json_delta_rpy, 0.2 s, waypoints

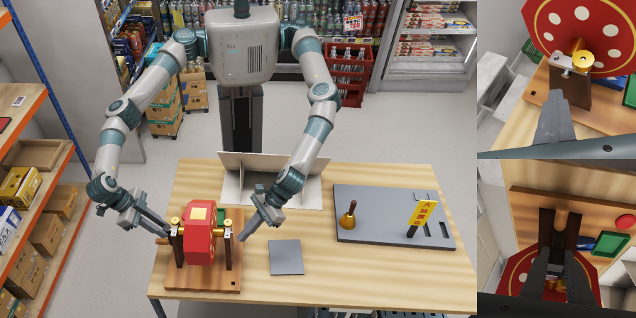R 793 -361 185, 11 56 -82, -98 18 -1, 23. L 842 -105 165, 23 -62 -75, -94 -33 0, 0. Base. Camera 1493 -164 1216, -69 6 -72, 12 99 -3

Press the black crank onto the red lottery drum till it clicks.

{"right": {"position": {"x": -0.1, "y": -0.2, "z": 0.4}, "rotation": {"roll": 0.2, "pitch": -0.2, "yaw": -0.2}, "grip": 0.30}, "left": {"position": {"x": -0.1, "y": -0.1, "z": 0.1}}, "base": {"forward": 0.0, "left": 0.0, "turn_left": 0.1}}
